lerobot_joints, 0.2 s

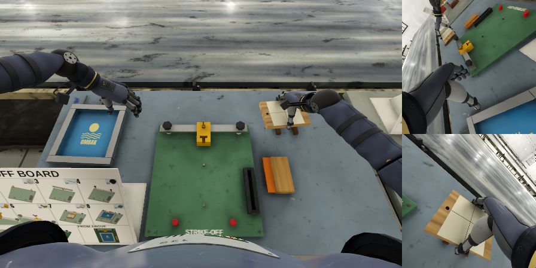R joints 30 45 -43 84 40 -48 23, 593 -309 67, 0 1 -100, 99 13 0, 96, tips 15 -19 120, 22 113 120, 5 112 123, -12 112 119, -28 104 102. L joints 83 54 -111 77 132 -55 -87, 524 289 138, 0 4 -100, 0 100 4, 79, tips 15 1 125, 21 -94 125, 4 -94 125, -13 -95 122, -28 -96 106. Torso joints 860. Base. Head 2 60. Camera 118 2 705, 50 2 -87, 3 -100 0
{"right_j1.pos": 30.2, "right_j2.pos": 45.4, "right_j3.pos": -43.2, "right_j4.pos": 84.3, "right_j5.pos": 40.1, "right_j6.pos": -48.0, "right_j7.pos": 22.8, "right_grip.pos": 100, "right_thumb_x.pos": 15.1, "right_thumb_y.pos": -18.6, "right_thumb_z.pos": 119.7, "right_index_x.pos": 21.6, "right_index_y.pos": 112.8, "right_index_z.pos": 120.3, "right_middle_x.pos": 4.8, "right_middle_y.pos": 111.8, "right_middle_z.pos": 122.9, "right_ring_x.pos": -12.0, "right_ring_y.pos": 112.0, "right_ring_z.pos": 119.1, "right_little_x.pos": -28.1, "right_little_y.pos": 104.3, "right_little_z.pos": 101.9, "left_j1.pos": 82.8, "left_j2.pos": 53.6, "left_j3.pos": -111.0, "left_j4.pos": 77.1, "left_j5.pos": 131.5, "left_j6.pos": -54.9, "left_j7.pos": -87.5, "left_grip.pos": 83, "left_thumb_x.pos": 14.9, "left_thumb_y.pos": 0.7, "left_thumb_z.pos": 125.4, "left_index_x.pos": 20.7, "left_index_y.pos": -93.7, "left_index_z.pos": 125.4, "left_middle_x.pos": 4.2, "left_middle_y.pos": -93.5, "left_middle_z.pos": 125.2, "left_ring_x.pos": -12.7, "left_ring_y.pos": -95.1, "left_ring_z.pos": 121.7, "left_little_x.pos": -28.0, "left_little_y.pos": -96.3, "left_little_z.pos": 106.4, "t1.pos": 860.5, "forward.pos": 0.0, "left.pos": 0.0, "turn_left.pos": 0.0, "pan.pos": 1.9, "tilt.pos": 59.9}

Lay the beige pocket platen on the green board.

{"right_j1.pos": 29.7, "right_j2.pos": 49.5, "right_j3.pos": -46.2, "right_j4.pos": 94.0, "right_j5.pos": 44.5, "right_j6.pos": -49.1, "right_j7.pos": 19.0, "right_grip.pos": 100, "right_thumb_x.pos": 11.1, "right_thumb_y.pos": -0.6, "right_thumb_z.pos": 123.7, "right_index_x.pos": 21.2, "right_index_y.pos": 96.9, "right_index_z.pos": 125.2, "right_middle_x.pos": 4.8, "right_middle_y.pos": 99.8, "right_middle_z.pos": 124.9, "right_ring_x.pos": -12.0, "right_ring_y.pos": 104.0, "right_ring_z.pos": 121.1, "right_little_x.pos": -28.1, "right_little_y.pos": 104.3, "right_little_z.pos": 101.9, "left_j1.pos": 81.8, "left_j2.pos": 53.6, "left_j3.pos": -113.3, "left_j4.pos": 75.5, "left_j5.pos": 128.4, "left_j6.pos": -53.7, "left_j7.pos": -88.6, "left_grip.pos": 68, "left_thumb_x.pos": 14.9, "left_thumb_y.pos": -3.1, "left_thumb_z.pos": 124.4, "left_index_x.pos": 20.7, "left_index_y.pos": -81.7, "left_index_z.pos": 125.4, "left_middle_x.pos": 4.2, "left_middle_y.pos": -81.5, "left_middle_z.pos": 125.2, "left_ring_x.pos": -12.7, "left_ring_y.pos": -83.1, "left_ring_z.pos": 121.7, "left_little_x.pos": -28.0, "left_little_y.pos": -89.0, "left_little_z.pos": 108.9, "t1.pos": 859.5, "forward.pos": 0.0, "left.pos": 0.0, "turn_left.pos": 0.0, "pan.pos": 1.7, "tilt.pos": 59.8}
